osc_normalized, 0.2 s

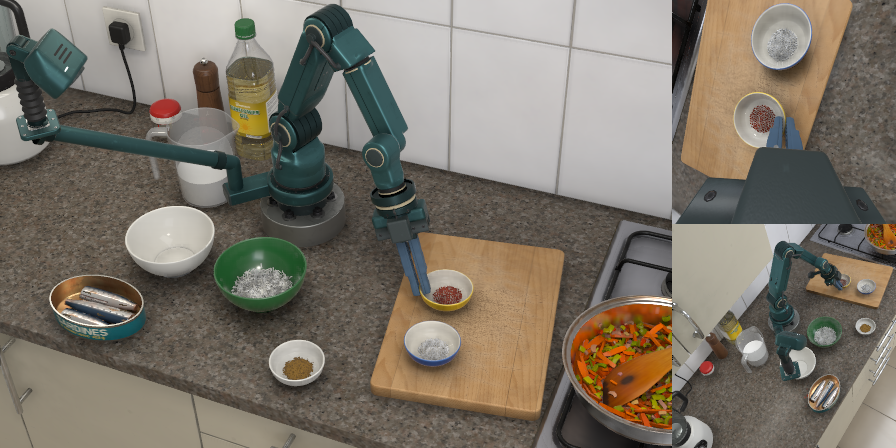R 292 95 953, 34 12 -93, -39 -88 -26, 4. Camera 1450 -423 2128, -73 24 -64, 35 93 -5

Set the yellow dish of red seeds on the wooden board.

[0.002, 0.000, 0.003, 0.000, 0.000, 0.000, 1.00]
